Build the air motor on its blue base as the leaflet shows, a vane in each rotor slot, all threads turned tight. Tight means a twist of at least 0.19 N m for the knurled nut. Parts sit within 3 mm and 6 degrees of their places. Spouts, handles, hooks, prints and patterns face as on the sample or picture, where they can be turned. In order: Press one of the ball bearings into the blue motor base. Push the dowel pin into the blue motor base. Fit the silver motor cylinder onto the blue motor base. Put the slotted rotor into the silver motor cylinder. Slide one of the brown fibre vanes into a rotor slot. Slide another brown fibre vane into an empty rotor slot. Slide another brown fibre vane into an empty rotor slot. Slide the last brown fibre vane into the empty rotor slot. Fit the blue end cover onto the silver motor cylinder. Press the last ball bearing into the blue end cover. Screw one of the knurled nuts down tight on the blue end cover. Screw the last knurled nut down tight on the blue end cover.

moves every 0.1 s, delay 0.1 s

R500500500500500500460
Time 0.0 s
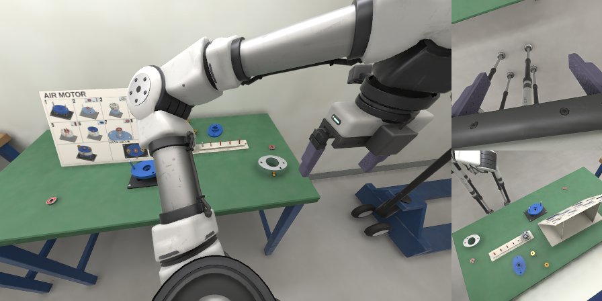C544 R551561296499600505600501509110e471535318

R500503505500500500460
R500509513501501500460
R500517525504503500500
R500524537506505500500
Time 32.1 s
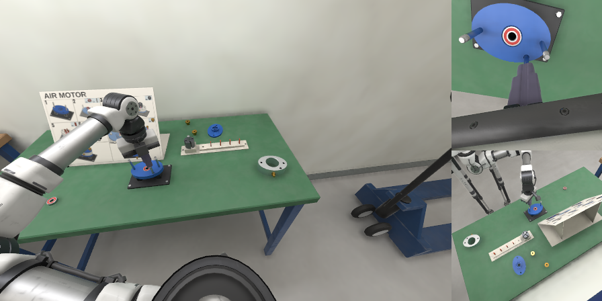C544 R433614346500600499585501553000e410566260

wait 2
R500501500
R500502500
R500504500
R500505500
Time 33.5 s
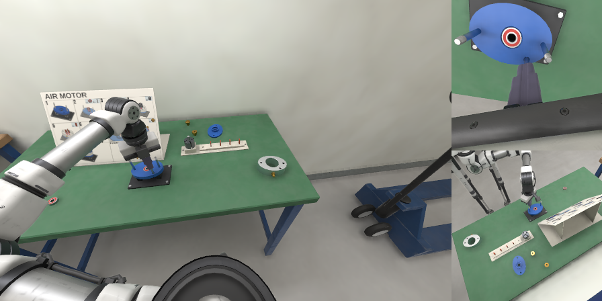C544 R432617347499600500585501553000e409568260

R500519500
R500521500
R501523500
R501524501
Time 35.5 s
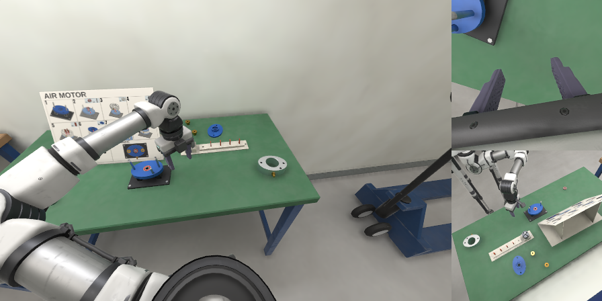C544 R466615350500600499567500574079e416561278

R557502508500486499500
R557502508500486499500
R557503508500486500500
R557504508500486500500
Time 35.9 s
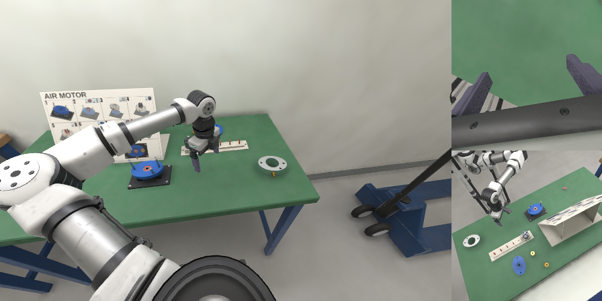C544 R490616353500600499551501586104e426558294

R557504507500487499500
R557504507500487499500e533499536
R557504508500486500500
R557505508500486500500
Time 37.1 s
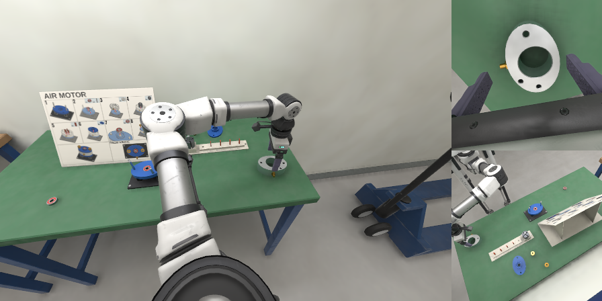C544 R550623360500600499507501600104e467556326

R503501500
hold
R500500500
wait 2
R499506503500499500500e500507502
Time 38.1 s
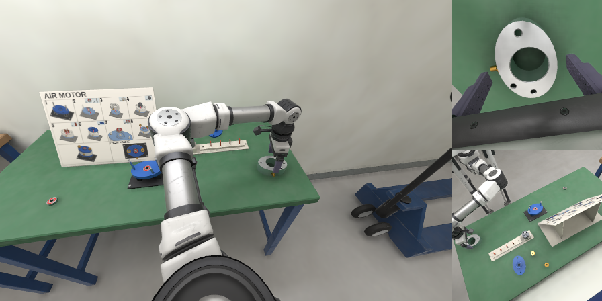C544 R551629362500600499506501600104e468560327

R500508500
R500505500
hold
R500501500
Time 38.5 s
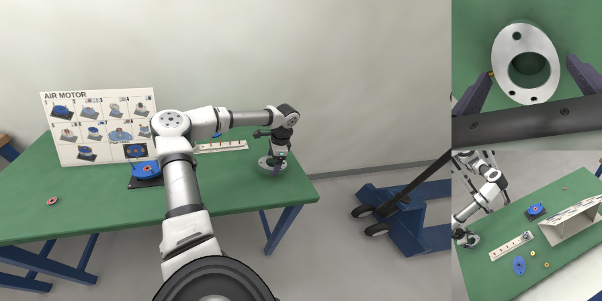C544 R551632362500600499506501600104e468562328

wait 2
R500500500500500500460
R500500500500500501460
R500500500500500501460
R500500500500500500500
R500500500500500500460
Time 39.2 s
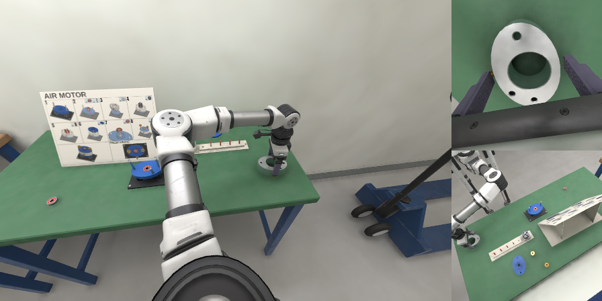C544 R551632362499600499506501600084e468561328

R500500500500500500490
R498496500500500500490
R493490500500499500490
R482484499
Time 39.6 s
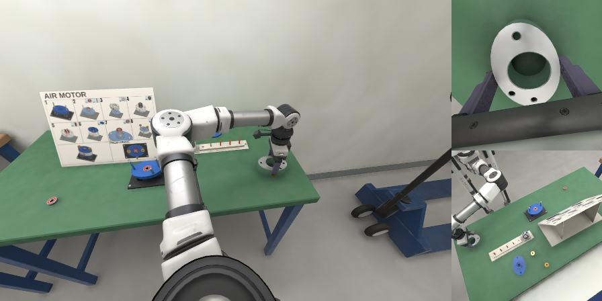C544 R550631362499600499505501600084e467561327

R468479497500499500500
R456477496500498500500
R451477495
R450479495500498500500
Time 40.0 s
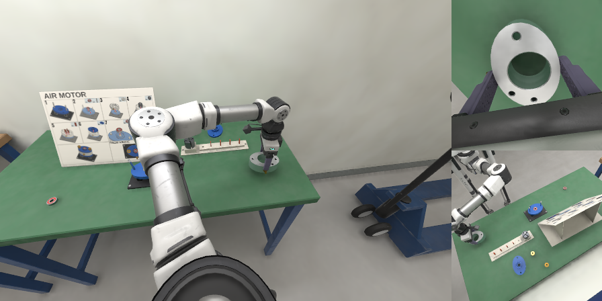C544 R536623361499600499503501600084e453555319

R450480495500498500500
R449481496500497500500e465495471
R449481496
R449482496499498500500
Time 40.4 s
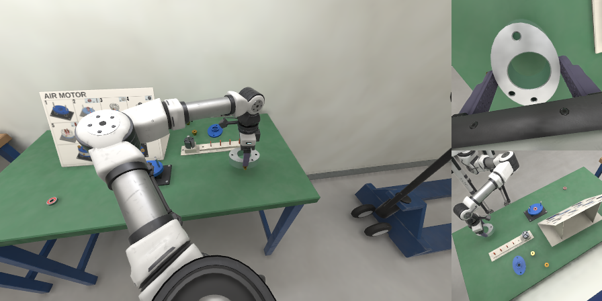C544 R514615359500600500500500600084e438553306

R449482495500498500500
R448483495500497500500
R448484495
R448484496500498500500
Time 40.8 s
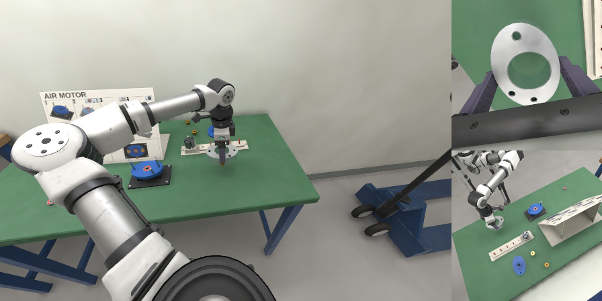C544 R493608357500600499496501600084e427550292

R448485496500497500500e481501469
R448486495e484502472
R448487495500498501500e486501473
R447487495500497501500
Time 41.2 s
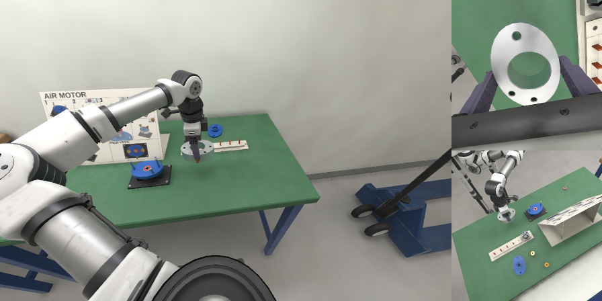C544 R471602356501600499494501600084e420551280

R447488495500497500500
R447490495500498500500
R447492495500498500500
R449495496500498500500
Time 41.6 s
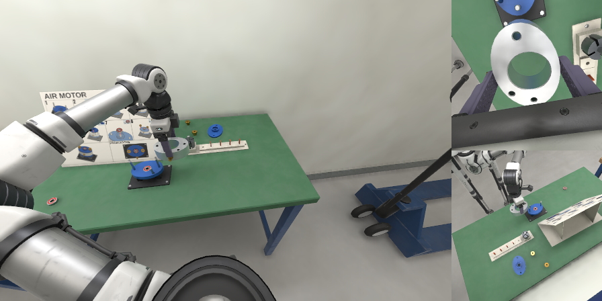C544 R448598354501600499490501600084e416551270

R452499496500498500500
R459503496500498501500
R469507497
R480508498
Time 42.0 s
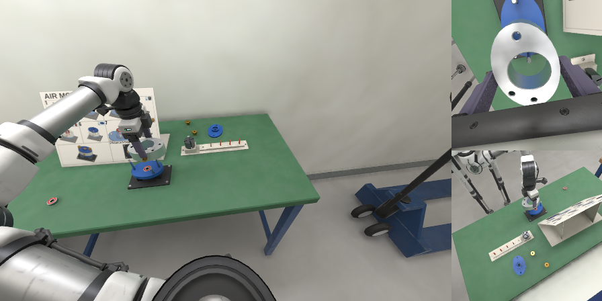C544 R429599353500600499487501599084e414553265

R488507499
R494504499
R498502500
R500501500
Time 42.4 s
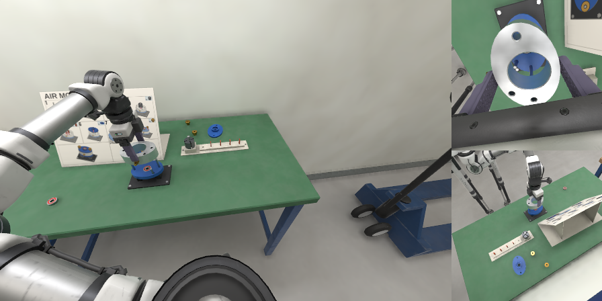C544 R425602352500600499487501599084e413555264

hold
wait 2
R500499500
R500501500500500501500
R500503499
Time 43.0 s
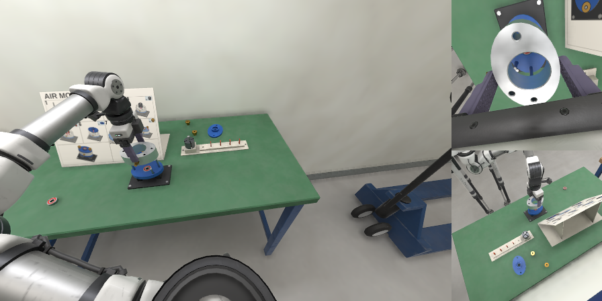C544 R425602353500600499487501599084e413555264

R500504499
R500505500
R501505500
R501505500
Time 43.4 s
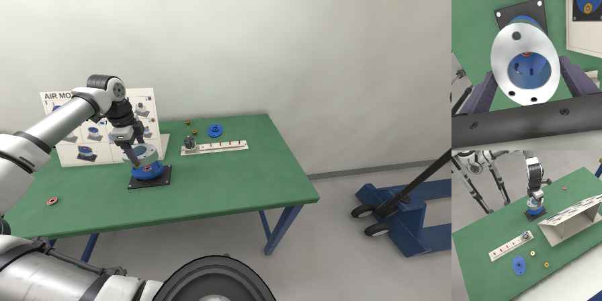C544 R425605352499600499487500599084e413556264

R500504499
R500504500
R500505500
R500505500
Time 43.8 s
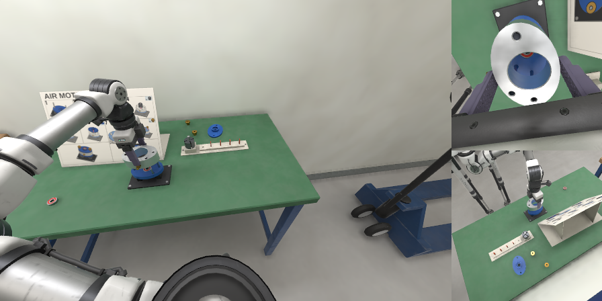C544 R425607352499600499487501599084e412557264

R500505500
R500504500e499505500
R500504500e499506501
R500504500
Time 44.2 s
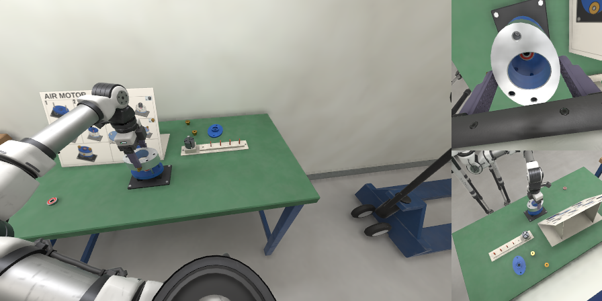C544 R425610352499600499487501599084e412559263

R500504500
R500505500
R500505500
R501506500
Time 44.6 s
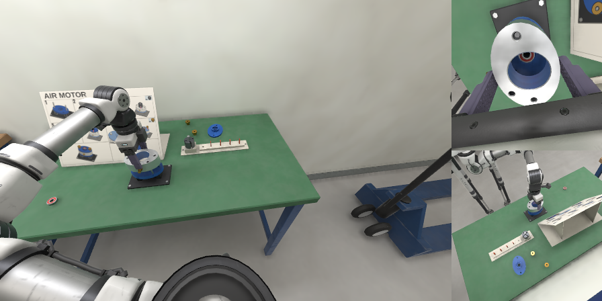C544 R425611352499600499487501599084e412560264

R501508500
R500499500500500500500
hold
hold
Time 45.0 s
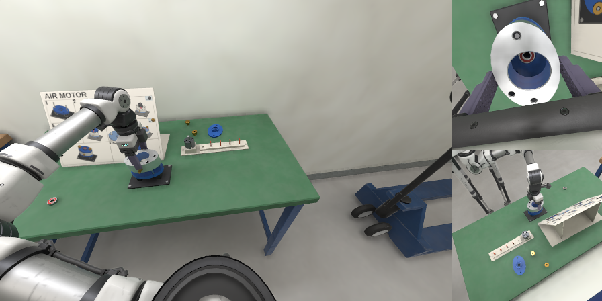C544 R425612352499600499488501599084e412560264

R501499500
hold
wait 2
R501501500
R501503500
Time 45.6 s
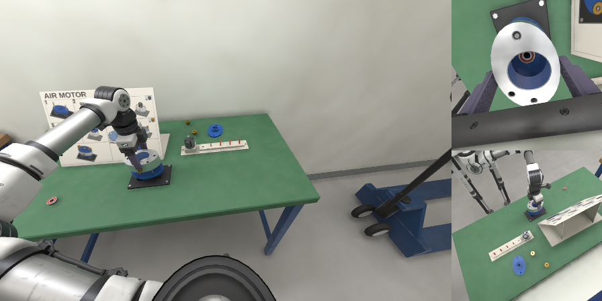C544 R425612353499600499488501599084e412560264

R501505500
R501508500
R501510500
R501511500
R501511500
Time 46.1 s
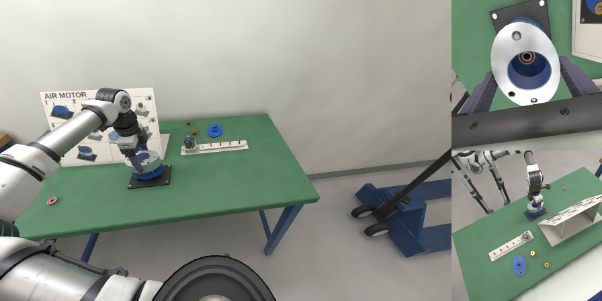C544 R425613353499600499488501599084e412560264

R501513500
R501514500
R501515500
R501515500
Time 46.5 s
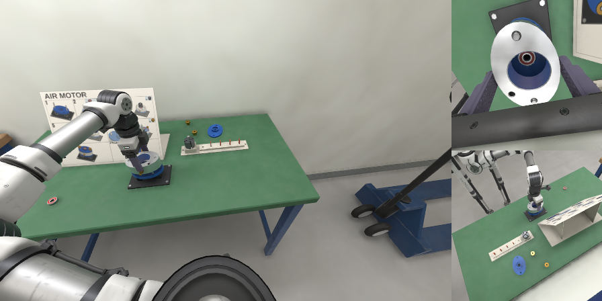C544 R425615353499600499488501599084e411561265

R501515500
R501516500501499499500
R501516499
R501516499
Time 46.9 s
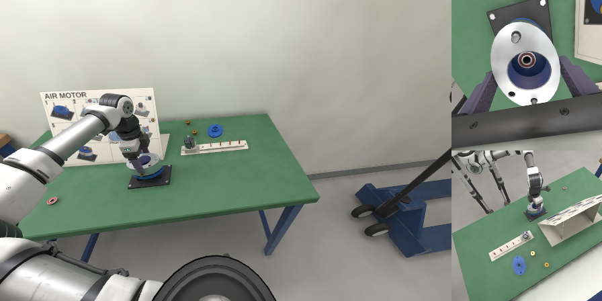C544 R425617353499600499488501599084e411563264

R501515500
R501516500
R501516500
R500500501500500500500
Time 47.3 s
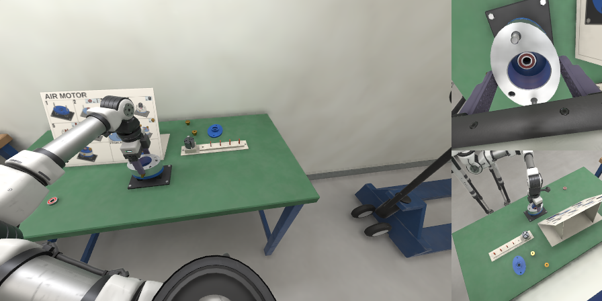C544 R425618353499600499488501599084e411563265

hold
R500500500
hold
hold
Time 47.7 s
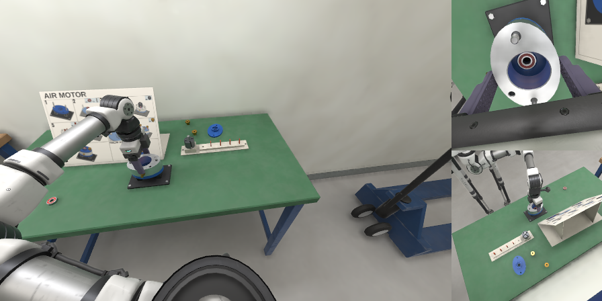C544 R425618352499600499488501599084e411563264

hold
R500501500501499500512
hold
hold
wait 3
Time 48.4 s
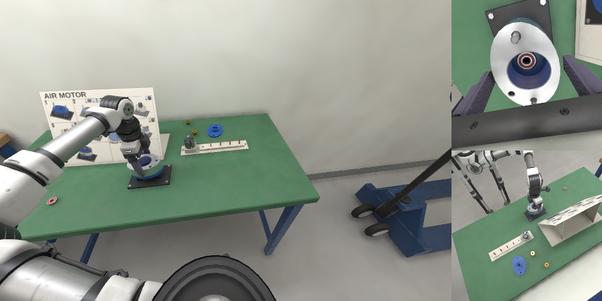C544 R425618352499600500487500599096e411563263

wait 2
R500492500
R501483500500501500460
R505476504500506503460
R509476509500512505460
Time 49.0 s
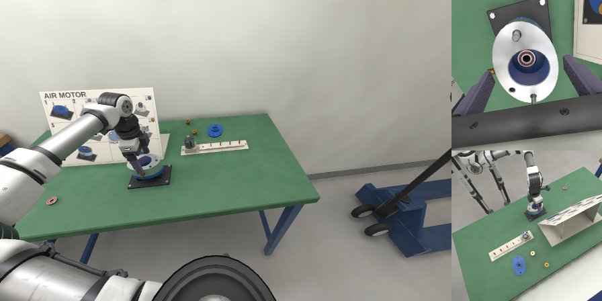C544 R425613352499600499489500599096e412559264

R513481513499516507500
R514488515500517508460
R516492516501517508460
R516494516501517508500
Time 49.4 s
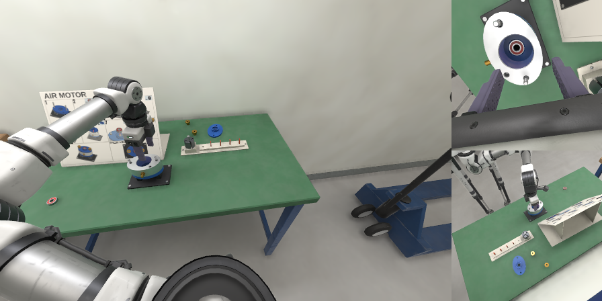C544 R430606358488599501511500599056e415554271

R516495516501517508500
R516497517502517508500
R517498518503517507500
R517498518503517507500
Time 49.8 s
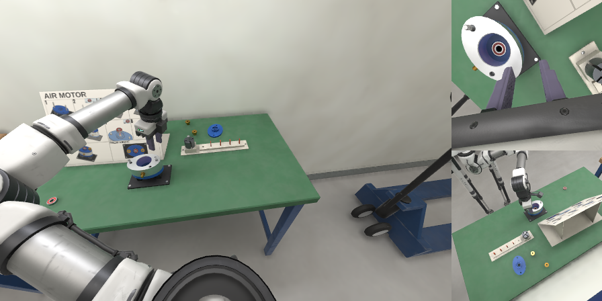C544 R437604365478597508536501593035e418552277

R517499518504517507500
R517500518504517507500
R517500518505516507500
R518501518505517506500
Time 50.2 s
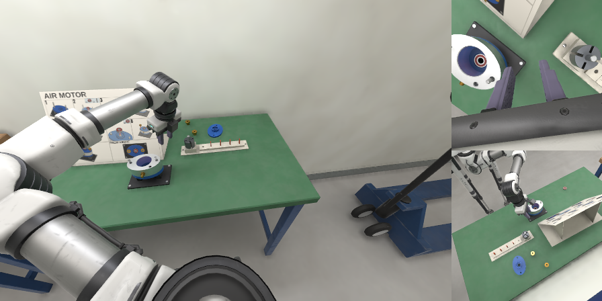C544 R445604373472594519558501582035e420551281

R518502518505517506500
R517503519506517506500
R517505519506517505500
R517506518506517505500
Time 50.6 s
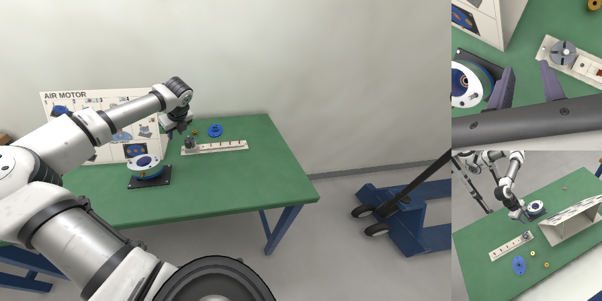C544 R452605380470589534576501565035e422552284

R516507517506516504500
R515508515506515503500
R512508512505512502500
R508508510504508502500
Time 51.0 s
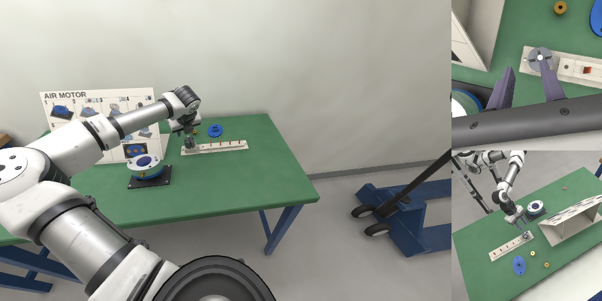C544 R459608387475584548589500546035e421555285

R505508507502505501500
R504507505
R502504503
R501503501
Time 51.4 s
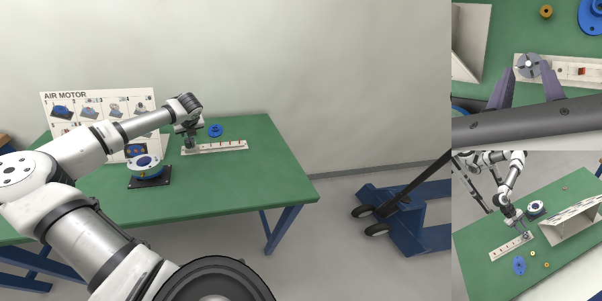C544 R461611390477583551592500540035e421557287

hold
hold
hold
R500501501500496500500
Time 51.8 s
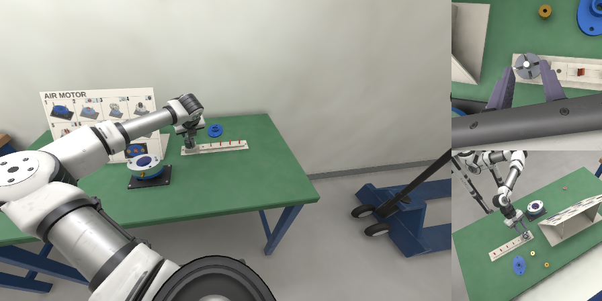C544 R462612390477583551592500540035e421557287

R499502502501493500500
R499504502501490500500
R499506502500488501500
R498510504500490501500
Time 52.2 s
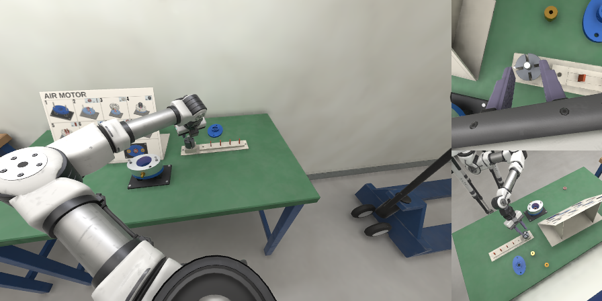C544 R461613391470582548585500552035e424557291

R498514505500495500500
R497513503
R498509502
R499506502
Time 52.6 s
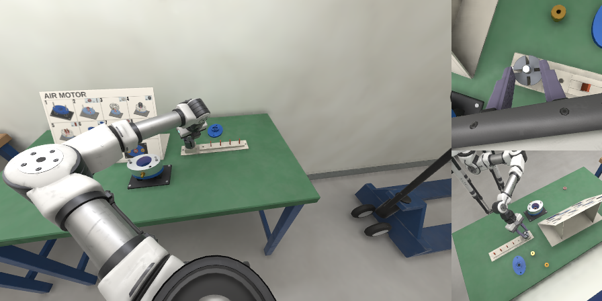C544 R460618392468582547583500556035e425559293

hold
R500501501
hold
hold
R500500500500500500465
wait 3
